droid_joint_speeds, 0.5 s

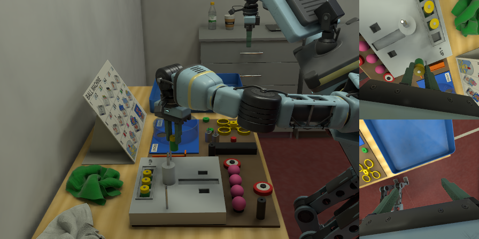R joints 39 119 8 103 122 -98 15, 380 -486 293, 0 0 -100, 0 -100 0, 110. L joints 134 34 -97 74 101 -93 -80, 613 236 153, 0 -1 -100, 87 -50 0, 26. Torso joints 345. Base. Camera 408 1302 728, 15 -89 -42, -99 -16 -3

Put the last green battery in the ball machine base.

[0.00, -0.01, -0.01, 0.01, -0.01, 0.00, 0.00, 0.00, -0.22, -0.30, -0.02, -0.93, -0.08, 0.09, -0.63, 0.82, 0.004, 0.000, 0.000, 0.000]
